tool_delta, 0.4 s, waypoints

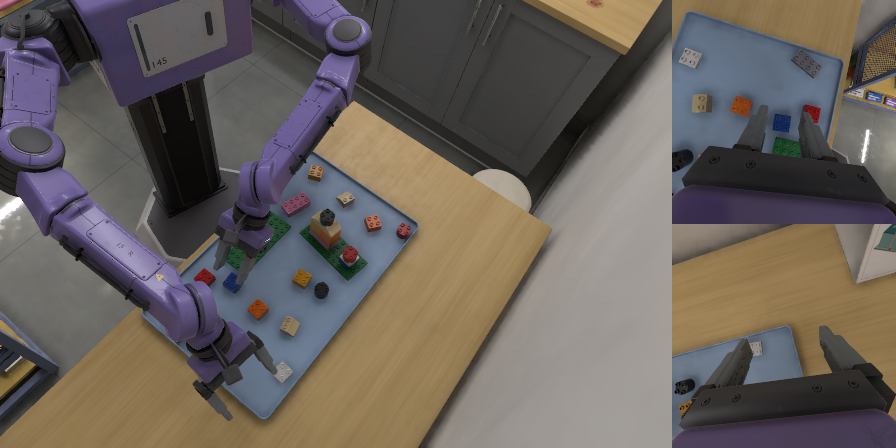R -63 906 170, 41 83 -37, -68 0 -74, 94. L -117 936 404, -29 84 -46, -85 0 53, 44. Base. Camera 1030, 9 87 48, 99 -10 0

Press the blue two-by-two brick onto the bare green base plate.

L478502530501501500500 B500500500
